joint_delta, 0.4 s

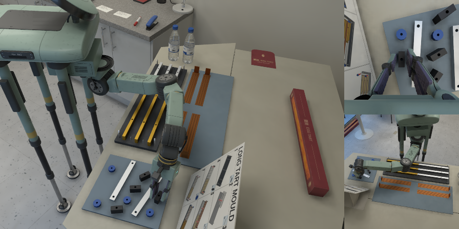R joints 20 105 82 71 70 84 24, 516 -576 46, -16 -30 -94, -88 47 0, 26. Torso joints 606. Base. Camera 509 -1084 933, 5 72 -69, 100 -1 5

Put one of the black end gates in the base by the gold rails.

R501499499498499502506474 B500500500
